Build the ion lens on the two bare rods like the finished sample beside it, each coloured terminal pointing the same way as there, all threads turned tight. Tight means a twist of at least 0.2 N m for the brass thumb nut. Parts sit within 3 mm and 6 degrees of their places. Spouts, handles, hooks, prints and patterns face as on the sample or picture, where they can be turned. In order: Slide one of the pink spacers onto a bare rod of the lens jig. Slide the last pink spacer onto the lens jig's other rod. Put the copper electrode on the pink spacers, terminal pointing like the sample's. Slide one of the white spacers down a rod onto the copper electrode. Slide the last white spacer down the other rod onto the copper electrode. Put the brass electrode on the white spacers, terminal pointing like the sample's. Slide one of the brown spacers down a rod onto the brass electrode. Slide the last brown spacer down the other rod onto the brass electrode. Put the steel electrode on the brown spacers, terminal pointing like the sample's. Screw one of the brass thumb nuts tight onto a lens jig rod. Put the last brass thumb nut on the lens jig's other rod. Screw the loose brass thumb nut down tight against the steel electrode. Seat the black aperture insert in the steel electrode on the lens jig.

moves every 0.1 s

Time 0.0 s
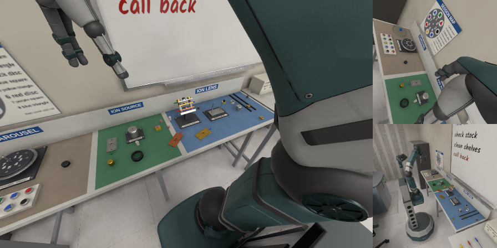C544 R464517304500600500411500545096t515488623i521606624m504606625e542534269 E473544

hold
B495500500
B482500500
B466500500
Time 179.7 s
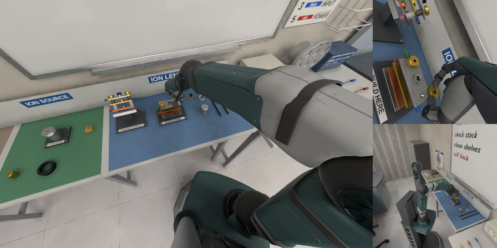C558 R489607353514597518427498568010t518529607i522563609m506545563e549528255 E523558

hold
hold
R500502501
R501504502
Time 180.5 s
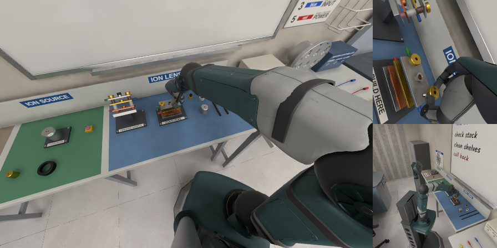C558 R489609354514597518427498568010t520528607i518563609m506545563e548528256 E523558

R500505500
R500505500
R500505500
R500504500
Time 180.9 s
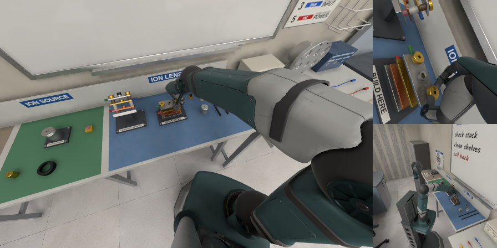C558 R489611354514597518427498568010t520529607i518563609m506545563e548528256 E523558

R500502500
hold
hold
R500501500498506504500t500507497i502492496
R500501499495511507500t499500500i500499500
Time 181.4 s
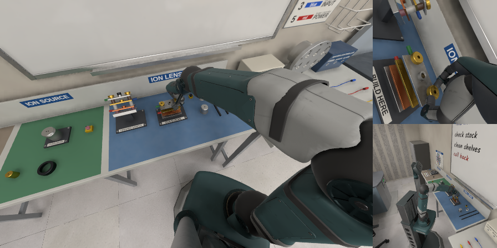C558 R489611354511598515431497572010t519529607i518563609m506545563e548529256 E523558

R500501499494513508500t500498500i499502500
R500501500494513508500t501495502i499504500
R501500500494513509500t501496500
R501500500495513508500
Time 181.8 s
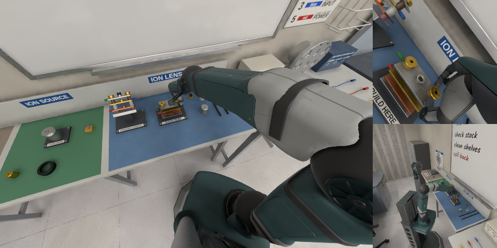C558 R489612353501600505447497585016t519524608i517567609m506545563e548529257 E523558

R501500500497508505500t499501498i500502499m500499504
Ri500501499m500500506
Rt498502499m500500506
Rm500500506
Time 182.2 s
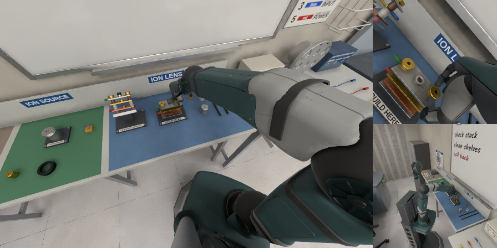C558 R489612353498600503451497587015t518526606i517568608m506544569e548529257 E523558

R502500499t499497500i500503500m500499505
R510500495500501500500
R516500494499503499500m500500502
R506500509
